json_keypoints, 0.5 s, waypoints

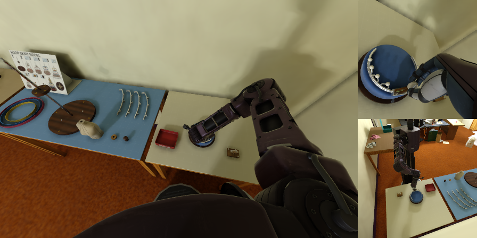R 400 -207 115, 0 0 -100, 52 -86 0, 10, tips 13 26 104, 20 48 106, 6 49 106, -8 34 55, -18 33 50. Base. Head -10 56. Camera 121 -15 753, 55 -9 -83, -17 -99 0
{"arm": {"points": [399.6, -207.6, 235.2, 392.0, -194.4, 115.2, 407.6, -220.2, 115.2], "thumb": [12.7, 25.8, 104.4], "index": [20.4, 48.1, 105.9], "middle": [5.6, 49.0, 105.7], "ring": [-8.1, 34.2, 55.1], "little": [-17.9, 33.0, 49.8]}, "base": [0.0, 0.0, 0.000], "head": [-0.173, 0.976]}

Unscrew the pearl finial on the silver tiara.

{"arm": {"points": [399.6, -206.3, 234.4, 393.0, -198.4, 114.4, 406.3, -213.4, 114.4], "thumb": [12.8, 35.3, 102.1], "index": [18.4, 43.1, 102.9], "middle": [4.8, 43.8, 103.2], "ring": [-8.1, 34.2, 51.8], "little": [-17.0, 34.1, 46.4]}, "base": [0.0, 0.1, 0.000], "head": [-0.173, 0.975]}
